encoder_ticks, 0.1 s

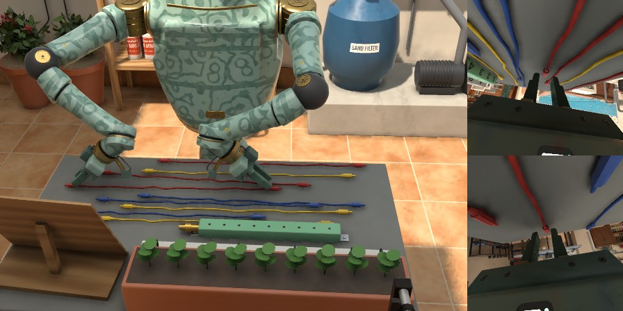R joints 88 44 -126 111 99 -123 29, 377 -377 30, 1 -72 -70, 100 3 -1, 24. L joints 83 11 -117 98 129 -139 58, 363 168 33, -2 70 -71, -100 -3 1, 24. Torso joints 368. Base. Camera 1610 230 993, -81 -10 -57, -10 99 -3
3053,2551,617,3309,3172,646,2377,24,2990,2178,722,3160,3517,467,2704,24,368,0,0,2048

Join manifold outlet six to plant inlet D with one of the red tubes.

3031,2562,623,3285,3134,670,2345,24,2970,2195,723,3155,3488,474,2694,24,368,0,0,2048
